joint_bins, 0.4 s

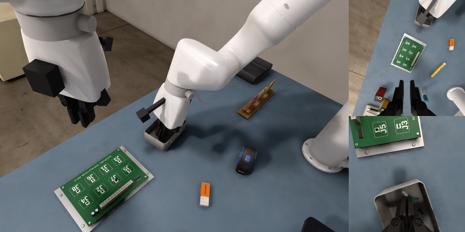R joints 35 22 -2 127 29 22 -67, 489 -43 36, 7 25 -97, 96 -27 0, 4. L joints 109 -27 -77 111 -27 77 -30, 498 183 282, 1 0 -100, -94 -34 0, 12. Camera 224 317 572, 37 -58 -72, -79 -61 9

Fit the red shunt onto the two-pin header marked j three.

130 103 121 123 119 159 155 0 128 128 128 128 128 128 128 34
